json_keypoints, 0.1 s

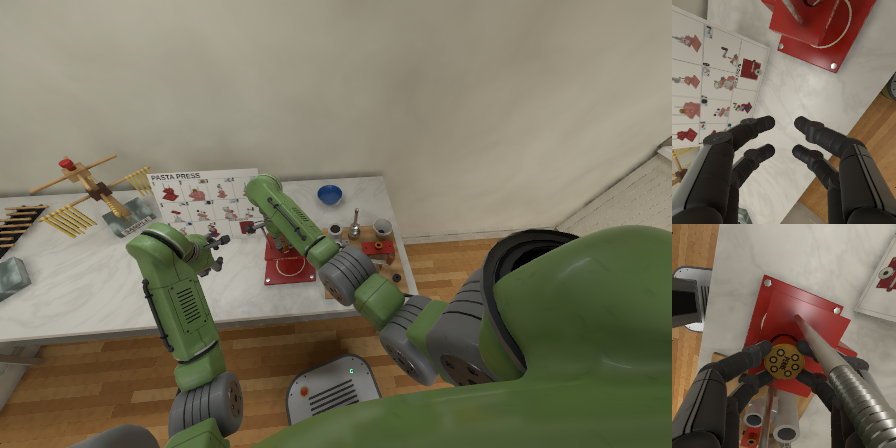R 557 9 176, 0 0 -100, 99 12 0, 25, tips 19 -20 146, 18 21 146, -18 20 146, -18 -19 146. L 523 214 261, 45 2 -89, -89 -10 -45, 21, tips 18 19 147, 18 -18 146, -18 -18 146, -18 18 146. Base. Camera 104 -24 846, 56 -20 -81, -34 -94 0
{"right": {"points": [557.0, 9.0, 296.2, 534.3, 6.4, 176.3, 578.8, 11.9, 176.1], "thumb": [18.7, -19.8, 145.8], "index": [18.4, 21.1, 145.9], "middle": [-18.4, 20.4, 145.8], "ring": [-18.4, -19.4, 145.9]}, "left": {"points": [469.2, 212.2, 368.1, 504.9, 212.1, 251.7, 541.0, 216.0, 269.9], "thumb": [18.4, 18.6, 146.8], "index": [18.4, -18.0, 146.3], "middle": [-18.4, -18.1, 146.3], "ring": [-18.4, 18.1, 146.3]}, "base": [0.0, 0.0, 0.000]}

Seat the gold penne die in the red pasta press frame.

{"right": {"points": [556.4, 8.9, 285.4, 541.6, 7.4, 165.4, 571.3, 11.0, 165.4], "thumb": [17.5, 0.3, 136.7], "index": [19.4, -9.8, 131.0], "middle": [-17.4, -8.7, 131.8], "ring": [-17.4, 10.5, 131.9]}, "left": {"points": [468.7, 212.0, 368.4, 504.2, 211.9, 251.9, 540.6, 215.8, 270.3], "thumb": [18.4, 18.0, 146.8], "index": [18.4, -18.4, 146.4], "middle": [-18.4, -18.5, 146.4], "ring": [-18.4, 18.4, 146.4]}, "base": [0.1, -0.1, 0.000]}
